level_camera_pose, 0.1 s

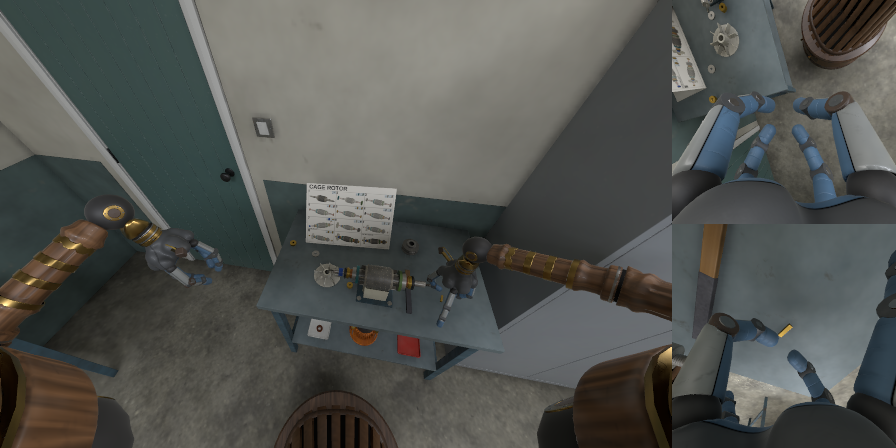R 440 842 424, 0 100 0, 88 0 -47, 25, tips 0 -24 163, 146 0 157, 0 21 163, -146 0 157. L -400 610 377, 42 91 0, 25 -12 -96, 43, tips 0 31 179, 31 0 179, 0 -31 179, -32 0 179. Base. Head 0 46. Camera 896, 0 72 69, 100 0 0
R610710356500600500588500453025t500500500i500500500m500500500r500500500 L400652344542591500525488404043t500500500i500500500m500500500r500500500 B500500500 E500500

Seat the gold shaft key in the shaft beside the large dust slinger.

R610712356500600500588500453020t500503500m500498499 L400653344542591500525488404044 E499501
